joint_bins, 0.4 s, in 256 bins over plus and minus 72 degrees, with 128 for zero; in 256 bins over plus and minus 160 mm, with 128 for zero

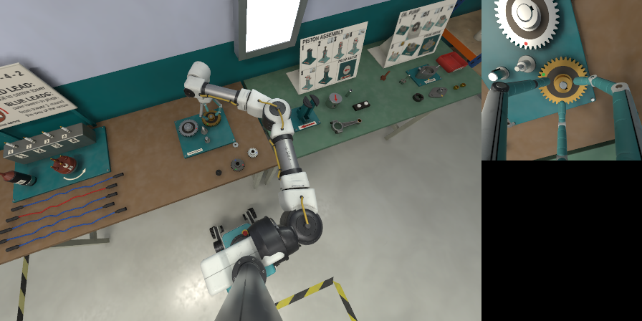R joints 101 22 -96 68 95 -88 100, 745 -136 74, 2 -1 -100, 59 -81 2, 50, tips 0 -31 199, 27 16 199, -27 16 199. Torso joints 280. Base. Camera 114 -29 958, 32 -15 -93, -43 -90 0

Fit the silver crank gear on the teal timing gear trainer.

133 150 128 165 129 128 144 68 128 129 128 128 128 128 129 127 128 128 128 128 128
